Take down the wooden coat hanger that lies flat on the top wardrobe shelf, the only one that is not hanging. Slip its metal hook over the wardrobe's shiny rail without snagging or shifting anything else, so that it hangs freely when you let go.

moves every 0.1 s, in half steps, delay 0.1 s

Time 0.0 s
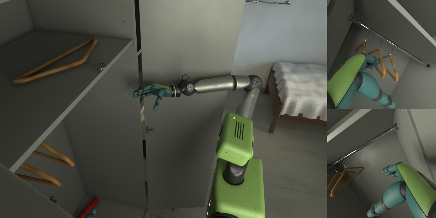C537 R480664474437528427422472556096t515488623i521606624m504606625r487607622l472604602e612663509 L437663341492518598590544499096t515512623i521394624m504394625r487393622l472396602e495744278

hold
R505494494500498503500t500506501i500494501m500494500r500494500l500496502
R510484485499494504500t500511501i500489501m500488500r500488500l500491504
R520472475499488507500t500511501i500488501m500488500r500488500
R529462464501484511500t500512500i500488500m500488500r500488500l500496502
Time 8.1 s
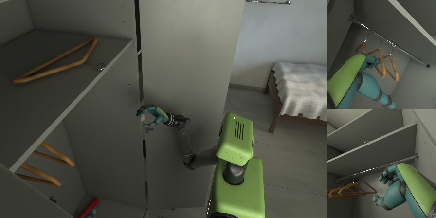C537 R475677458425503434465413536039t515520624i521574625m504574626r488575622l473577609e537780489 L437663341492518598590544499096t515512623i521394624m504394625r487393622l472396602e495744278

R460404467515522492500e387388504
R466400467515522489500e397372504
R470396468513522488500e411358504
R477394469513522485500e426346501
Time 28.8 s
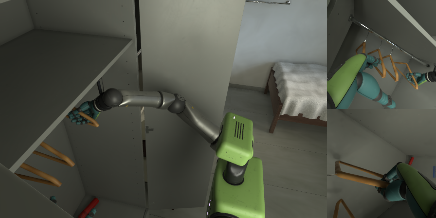C537 R403666447409527468492565575000t514546622i521549625m504550624r487547622l472548609e515673481 L437663341492518598590544499096t515512623i521394624m504394625r487393622l472396602e495744278

R503500494
Ri497477488
R500500497
hold
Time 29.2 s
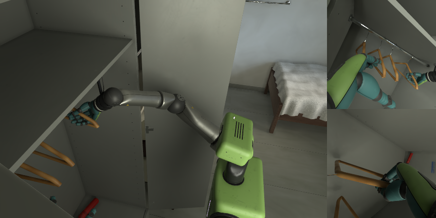C537 R404666446409526466492568573000t514546622i521549625m504550624r487547622l472548609e515673481 L437663341492518598590544499096t515512623i521394624m504394625r487393622l472396602e495744278

hold
Rt510516493i497482491m500495497l499499500
R501500501t504505498i499494497m500498499
Rt500499500i500501500m500501500l500501500
R501500501499500499500t500499500m500502500r500502500l500502500
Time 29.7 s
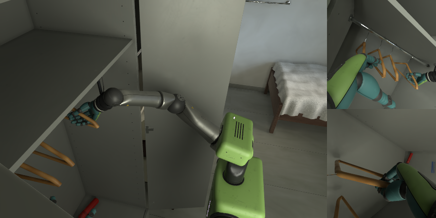C537 R404666446409526466492568573000t514546622i522550625m504550624r487547622l472548609e515673481 L437663341492518598590544499096t515512623i521394624m504394625r487393622l472396602e495744278

R500500500t500498500i500501501m500502500r500503500
Rt500497500i499501500m500502500r500504500l500502500
Rt501492501i499505500m500505500r500507500l499507500
Rt501485502i500514500m500507500r500514500l499515501
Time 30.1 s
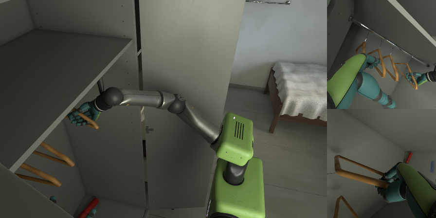C537 R404665446410526466493568573000t513543622i522553626m504553624r488551622l472551608e515673481 L437663341492518598590544499096t515512623i521394624m504394625r487393622l472396602e495744278

Rt502480502i500517500m500511500r499523500l501522500
Rt501478502i500518500m500514501r500523500l503522500
Rt500479501i499518500m500517501r501520499l504522499
Rt500480500i499518499m500518501r501516500l500519499
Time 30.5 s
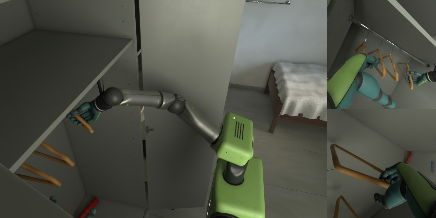C537 R404666446410526466493568573038t515518625i521574626m504569625r488576621l474578609e515673481 L437663341492518598590544499096t515512623i521394624m504394625r487393622l472396602e495744278

Rt500481500i500519500m500521501r500516500l499515499
Rt500481500i500517500m500522500r499518500l498513497
Rt501482499i500516500m500521500r500518500l499512495
Rt501488498i500511499m500517499r500511500l499510495
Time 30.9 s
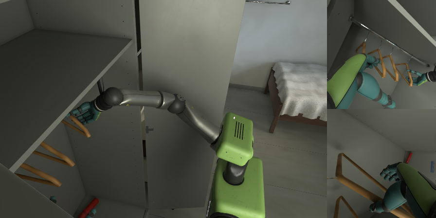C537 R404666446410526466493568573088t515494625i521598626m504596626r487598622l473598606e515673481 L437663341492518598590544499096t515512623i521394624m504394625r487393622l472396602e495744278

Ri500507498r500507500l499507496
Ri500504498r500504500
hold
hold
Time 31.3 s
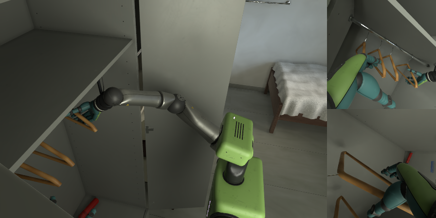C537 R404666446410526466493568573096t516488623i521601626m504606625r488606622l472602604e515673481 L437663341492518598590544499096t515512623i521394624m504394625r487393622l472396602e495744278

hold
hold
hold
R501498501
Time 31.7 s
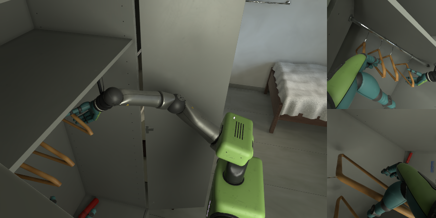C537 R404666446410526466493568573096t516488623i521602625m504606625r488607622l472602604e515673481 L437663341492518598590544499096t515512623i521394624m504394625r487393622l472396602e495744278

R503498503
R504496504
R504494504
R504494504
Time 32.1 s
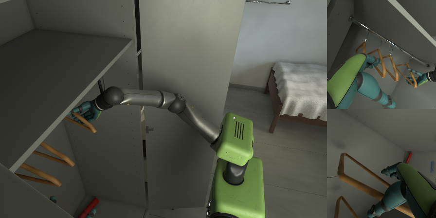C537 R405665446410526466493568573096t516488623i521602625m504606625r488607622l472602604e515673481 L437663341492518598590544499096t515512623i521394624m504394625r487393622l472396602e495744278

R506494505
R506494505
R506492505
R504494504
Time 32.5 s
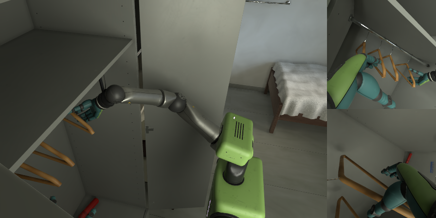C537 R406663448410526466493568573096t516488623i521602625m504606625r488607622l472602604e516672482 L437663341492518598590544499096t515512623i521394624m504394625r487393622l472396602e495744278

R506494505501500501500
R506494505
R506492505
R504494504
